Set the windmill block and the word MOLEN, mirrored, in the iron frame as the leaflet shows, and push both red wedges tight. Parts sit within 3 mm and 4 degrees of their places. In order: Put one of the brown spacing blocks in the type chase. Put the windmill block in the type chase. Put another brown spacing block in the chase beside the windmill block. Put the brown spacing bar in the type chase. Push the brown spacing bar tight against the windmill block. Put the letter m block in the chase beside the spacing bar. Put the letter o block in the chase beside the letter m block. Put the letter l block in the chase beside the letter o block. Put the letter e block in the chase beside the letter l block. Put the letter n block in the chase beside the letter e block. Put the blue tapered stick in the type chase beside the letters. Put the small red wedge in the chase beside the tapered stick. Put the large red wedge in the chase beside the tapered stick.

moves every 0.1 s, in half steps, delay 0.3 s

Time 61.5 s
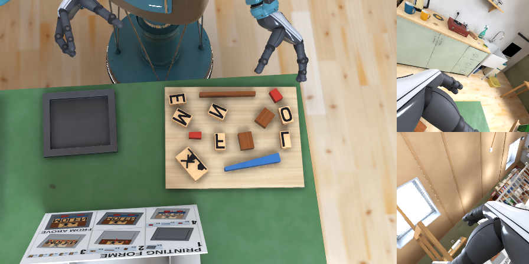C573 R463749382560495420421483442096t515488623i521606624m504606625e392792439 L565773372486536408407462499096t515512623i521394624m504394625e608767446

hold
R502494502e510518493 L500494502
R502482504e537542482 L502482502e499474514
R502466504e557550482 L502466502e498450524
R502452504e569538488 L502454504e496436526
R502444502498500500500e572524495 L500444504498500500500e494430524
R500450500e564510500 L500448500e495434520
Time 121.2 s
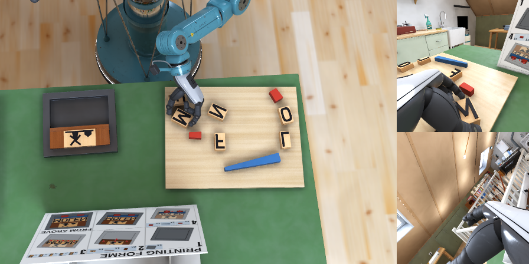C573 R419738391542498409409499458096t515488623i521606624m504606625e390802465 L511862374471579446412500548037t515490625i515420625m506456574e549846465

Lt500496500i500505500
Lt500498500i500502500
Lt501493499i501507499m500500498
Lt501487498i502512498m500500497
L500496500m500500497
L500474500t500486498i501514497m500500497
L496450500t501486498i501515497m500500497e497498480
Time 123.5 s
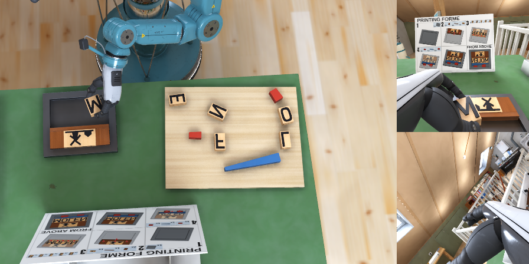C573 R419738391542498409409499458096t515488623i521606624m504606625e390802465 L447845377443579477463500593029t515485624i515426625m506456563e525840440

L442540502500520500500
L464544503500512502500
L486530500
hold
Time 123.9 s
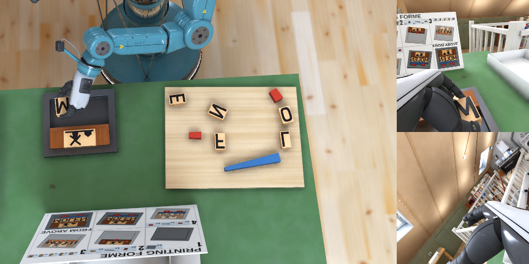C573 R419738391542498409409499458096t515488623i521606624m504606625e390802465 L426851378440579490485501599029t515485624i515426625m506456563e517834431

hold
hold
L502508500500502498500
L502516500
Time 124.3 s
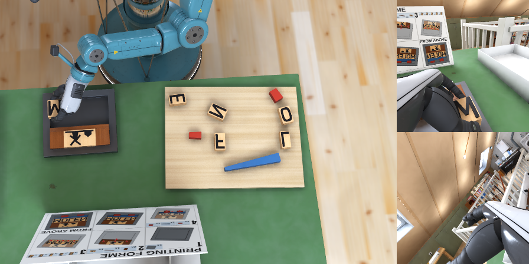C573 R419738391542498409409499458096t515488623i521606624m504606625e390802465 L421857378439579494490501600029t515485624i515426625m506456563e515834432

L500524500
L500530502
L500530502
L500526500
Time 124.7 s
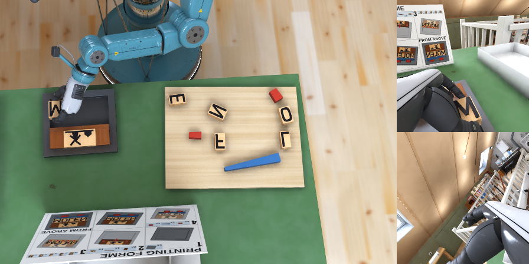C573 R419738391542498409409499458096t515488623i521606624m504606625e390802465 L421859378439579494491501600029t515485624i515426625m506456563e515834432

L500518500
L500510500
hold
hold
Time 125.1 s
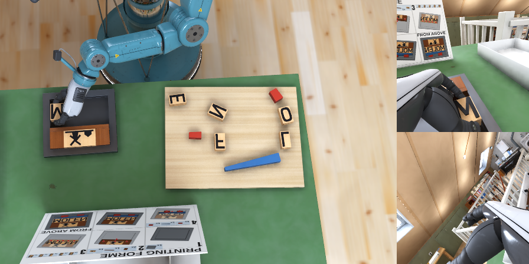C573 R419738391542498409409499458096t515488623i521606624m504606625e390802465 L421864378439579494491501600029t515485624i515426625m506456563e515835434

Lt500490499i501511498m500499499
L500500500t500497500i500504500m500499500
Lt500501500i500499500m500501500
L500502500t500501500i500499500m500501501
L500500500t500502500i500498500
L500496502t500502500i500498500
L500476502t500505500i500493500m500500501e502494490
L500462502t500503500m500501505e502490486
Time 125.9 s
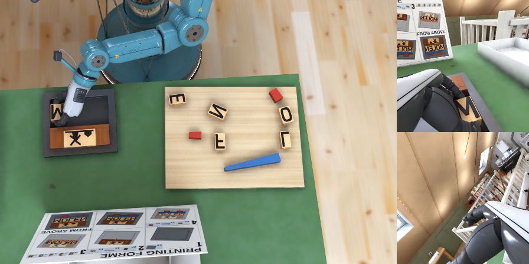C573 R419738391542498409409499458096t515488623i521606624m504606625e390802465 L421865378439579494491501600032t515487624i515424625m507456563e515835435

L500470500t500501500m500501507
L500488500m500500506
Li500499500m500499505
Lm500499504
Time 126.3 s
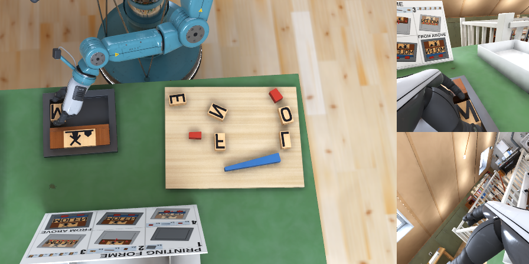C573 R419738391542498409409499458096t515488623i521606624m504606625e390802465 L421862379439579494491501600037t515490624i515419625m506456564e516835433

L504496498502500500500t500502500i500497500
L526476497510502498500t500503500i500496500
L554458497520504497500t500503500
L586458496526506497500
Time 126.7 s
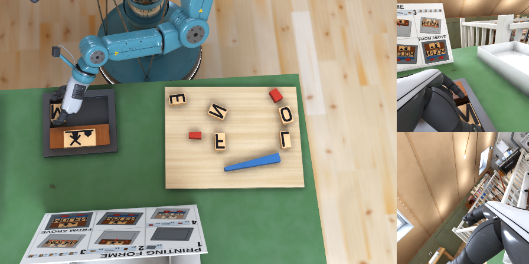C573 R419738391542498409409499458096t515488623i521606624m504606625e390802465 L421860379439579494491501600039t515491624i515417625m506456573e516834433

L608468495530508497500
L620476495530508497500e595482479
L624480497524506497500e602480487
L626486499516502498500e606482501
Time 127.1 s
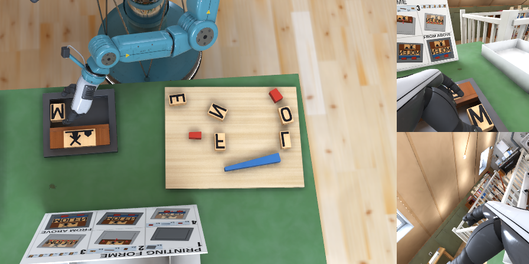C573 R419738391543498409409499458096t515488623i521606624m504606625e390802465 L429854378440580503493491599043t515493624i515413625m506456574e524833429

L626488499
L628490499500496498500
L628492501494494500500
L626494503490492500500
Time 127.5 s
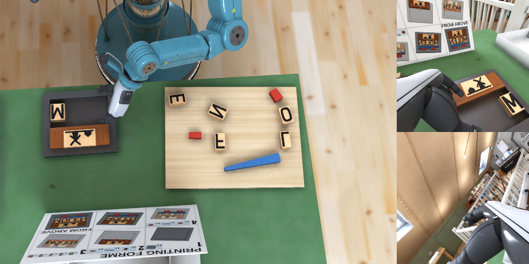C573 R419738391543498410410499457096t515488623i521606624m504606625e390802465 L458848378442579520496473596044t515494624i515413625m506456574e545829427

L626496503486492498500
L624498503484492498500
L622498503482492498500
L622498503482490498500
